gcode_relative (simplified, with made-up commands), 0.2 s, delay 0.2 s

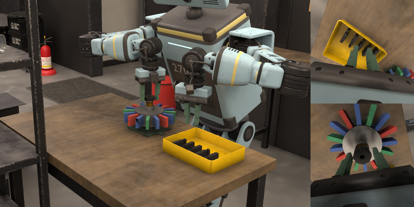R 293 -31 134, 0 -1 -100, -96 27 -1, 52. L 383 301 158, 0 0 -100, 40 -91 0, 21. Base. Camera 1363 1268 682, -61 -72 -32, -77 64 2

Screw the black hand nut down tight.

T1 G91 G1 X0.0 Y0.0 Z0.0 A-0.1 B0.0 C0.4 S3.8
